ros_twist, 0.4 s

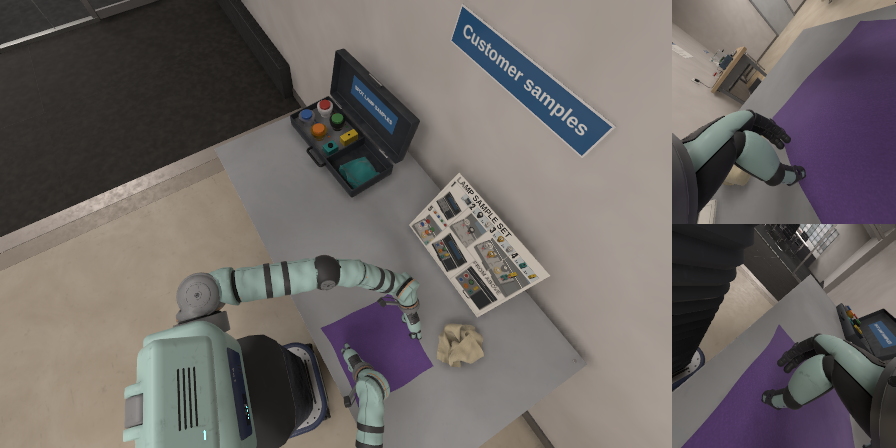R 367 4 39, -1 2 -100, -17 99 2, 38, tips 13 14 105, 18 64 106, 3 65 106. L 589 41 39, 0 -1 -100, -16 99 -1, 36, tips 13 -15 105, 18 -63 105, 4 -64 105. Base. Camera 322 -53 1207, 11 42 -90, 96 -30 -2

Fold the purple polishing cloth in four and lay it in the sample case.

right_twist: {linear: {x: -0.001, y: -0.002, z: -0.015}, angular: {x: -0.02, y: 0.01, z: 0.01}}
right_gripper: {position: 0.037}
right_thumb: {thumb_x: 0.000, thumb_y: 0.000, thumb_z: 0.000}
right_index: {index_x: 0.000, index_y: 0.000, index_z: 0.000}
right_middle: {middle_x: 0.000, middle_y: 0.000, middle_z: 0.000}
left_twist: {linear: {x: 0.000, y: 0.000, z: -0.014}, angular: {x: 0.01, y: 0.01, z: 0.00}}
left_gripper: {position: 0.036}
left_thumb: {thumb_x: 0.000, thumb_y: 0.000, thumb_z: 0.000}
left_index: {index_x: 0.000, index_y: 0.000, index_z: 0.000}
left_middle: {middle_x: 0.000, middle_y: 0.000, middle_z: 0.000}
cmd_vel: {linear: {x: 0.000, y: 0.000}, angular: {z: 0.000}}
